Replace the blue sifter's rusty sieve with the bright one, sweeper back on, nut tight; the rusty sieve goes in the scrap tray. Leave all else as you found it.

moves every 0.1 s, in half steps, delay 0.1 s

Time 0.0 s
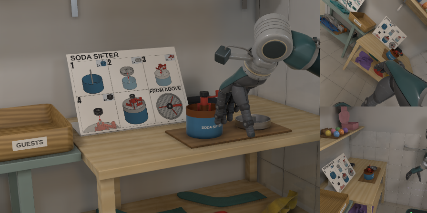C514 R539570494501600500456500590096t515488623i521606624m504606625r487607622l472604602e624555488

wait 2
Ri501500500r500489501l500498501
Ri502500500m501500500r500458494l502476507
Rm502500500r502437467l506446496
Rm502500500r503449447l507439468
Ri501500500r502476456l505461455
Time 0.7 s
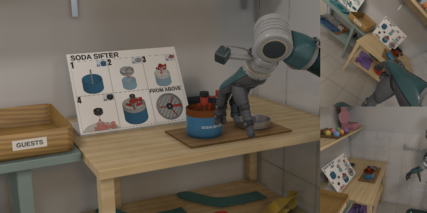C514 R539570494501600500457500590096t515488623i523605624m505606625r488551603l476563606e624555488

Rr501496479l501489465
Rl500501483
Rr500500498
Rr500501496l501500497 B503501501
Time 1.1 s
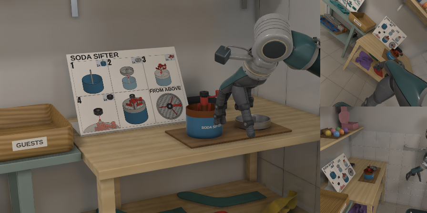C514 R539570494501600500457500590096t515488623i524605624m506606625r490539570l478539562e624555488

B510504505
Rr500500498 B520508510
Rr500500499 B531511515
B540515518
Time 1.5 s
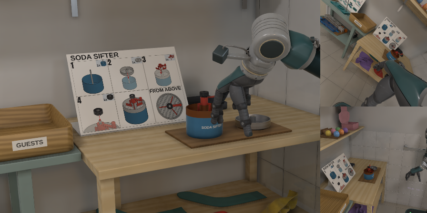C514 R535570496501600501455500589096t515488623i524605624m506606625r490540567l479539560e618555494

R495502504 B548518522
B553521525
B556522527
B557522527
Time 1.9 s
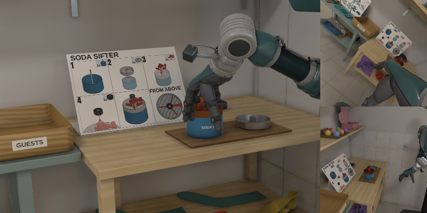C514 R517570506501600500449500586096t515488623i524605624m506606625r490540566l479539560e599555509

B557522527
B556521527
B552520525
B546518522
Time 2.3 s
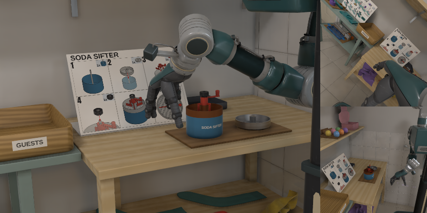C514 R495570515501600500443500582096t515488623i524605624m506606625r490540566l479539560e578555525

B538515518
B529511514
B519507509
B509503505
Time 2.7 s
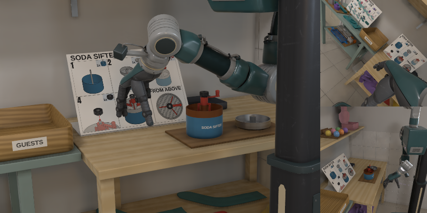C514 R481570520501600500439500579096t515488623i524605624m506606625r490540566l479539560e565555533

hold
hold
hold
hold
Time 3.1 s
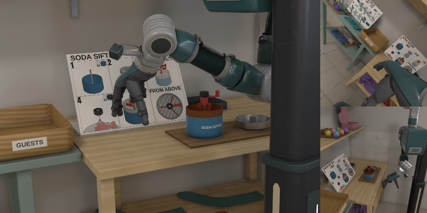C514 R481570520501600500438500579096t515488623i524605624m506606625r490540566l479539560e565555533

hold
hold
hold
hold
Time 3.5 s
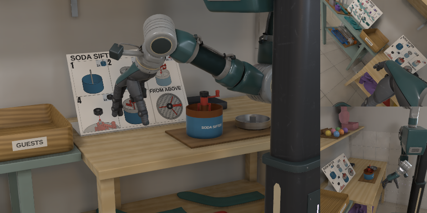C514 R480570520501600500438500579096t515488623i524605624m506606625r490540566l479539560e565555533

E495500
E474500
E442500
E409500
E387500
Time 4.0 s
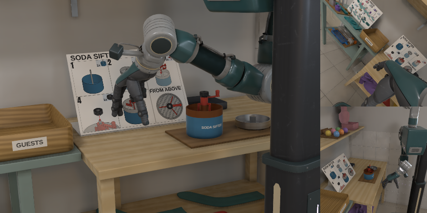C514 R480570520501600500438500579096t515488623i524605624m506606625r490540566l479539560e565555533

E384500
E402500
E435500
hold
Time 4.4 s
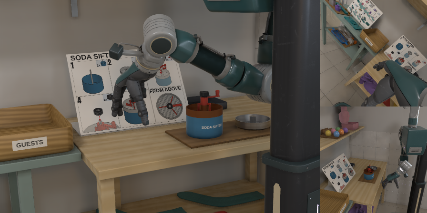C514 R480570520501600500438500579096t515488623i524605624m506606625r490540566l479539560e565555533

hold
hold
hold
hold
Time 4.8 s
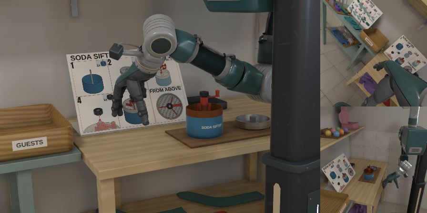C514 R480570520501600500438500579096t515488623i524605624m506606625r490540566l479539560e565555533

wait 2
R500500500
R498502502500500502500e499502510
R496502504500498504500e496502524
R495502508499498506500e493504535
R493504513497498506500e492504547
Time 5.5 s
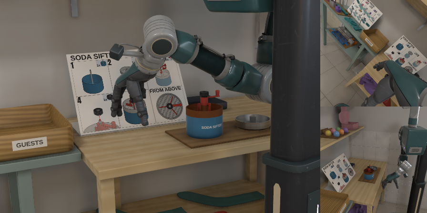C514 R480570521498600500438499578096t515488623i524605624m506606625r490540566l479539560e564555537

R492508517497498508500e488502561
R492508521497496508500e487498573
R496510526497496508500e484496583
R497510532495496508500e483490593
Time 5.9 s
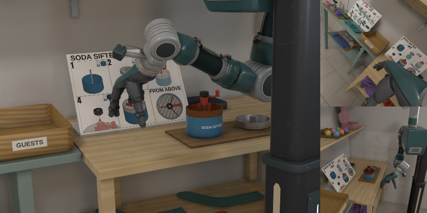C514 R478572525493600498436497577096t515488623i524605624m506606625r490540566l479539560e561555551

R500512540e482482603
R503514551496500504500e480472611
R507516559496502500500e481462615
R512514567496504498500e481452617
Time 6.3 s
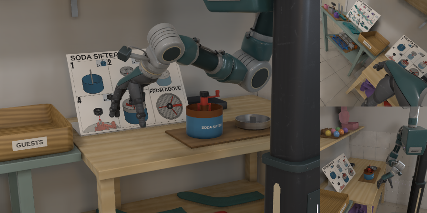C514 R478575536490599496436497577096t515488623i524605624m506606625r490540566l479539560e557550574

R517510578498508496500e483440619
R522506588499512494500e487430617
R527500597499518492500e492418612
R533494601499522490500e498410606
